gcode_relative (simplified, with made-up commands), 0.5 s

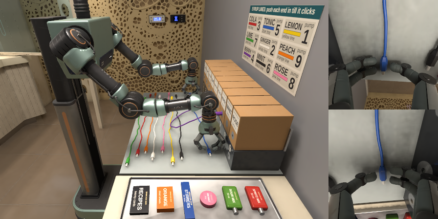R 619 -284 15, 7 -10 -99, 100 4 7, 25, tips 0 -22 129, 12 20 131, -12 20 131. L 595 334 14, 0 11 -99, -100 -2 0, 25, tips 0 22 130, 12 -21 131, -12 -20 131. Base. Camera 448 -969 592, -3 88 -47, 100 2 -3

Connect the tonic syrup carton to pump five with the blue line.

T1 G91 G1 X0.1 Y-2.0 Z-9.6 A0.0 B0.0 C0.0 S22.7
T1 M100 (thumb) 0.0 3.1 0.0
T1 M100 (index) 0.0 -2.2 -0.4
T1 M100 (middle) 0.0 -2.6 -0.5
T2 G91 G1 X0.0 Y0.7 Z-9.5 A0.0 B0.0 C0.0 S23.1
T2 M100 (thumb) 0.0 -3.2 0.5
T2 M100 (index) 0.0 2.3 0.0
T2 M100 (middle) 0.0 2.7 0.1
